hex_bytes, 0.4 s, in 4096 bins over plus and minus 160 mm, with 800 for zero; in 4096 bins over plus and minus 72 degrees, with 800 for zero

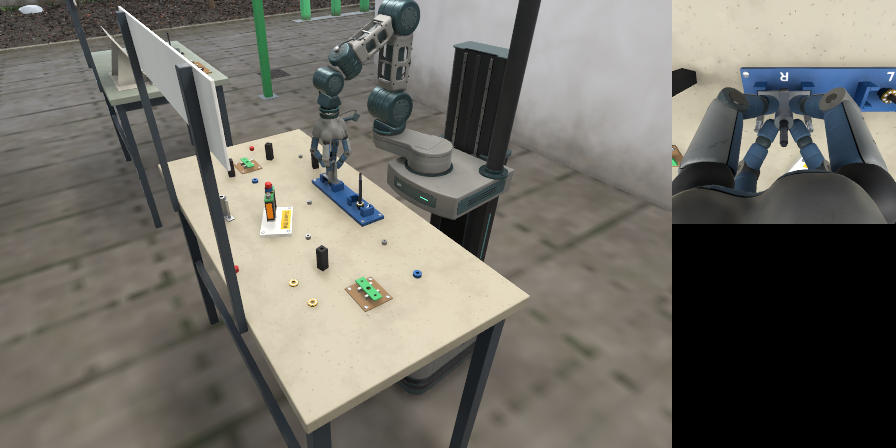R -31 637 1235, 0 100 0, -24 0 -97, 24, tips 0 -22 157, 21 0 157, 0 22 158, -22 0 157. Base. Camera 732, -1 58 81, 100 2 0

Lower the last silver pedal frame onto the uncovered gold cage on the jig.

8008007E1800800800C478007E07FF8198007FF80081B7FF7DC8007FF800800800
